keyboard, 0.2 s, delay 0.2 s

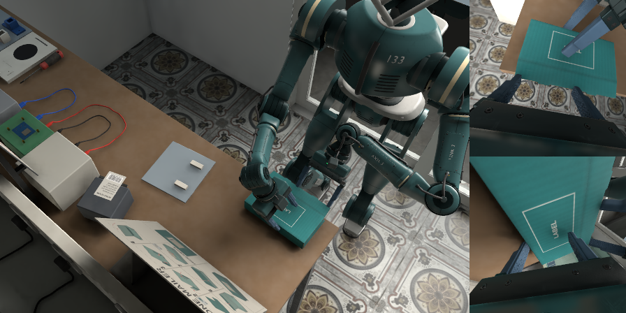R 125 1141 584, 44 89 -9, 62 -23 75, 78. L 222 1146 660, -41 76 -50, -77 0 64, 100. Base. Camera 1193, -2 82 57, 100 2 0

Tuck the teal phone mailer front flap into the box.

R> x1 L> a5 f8 s5
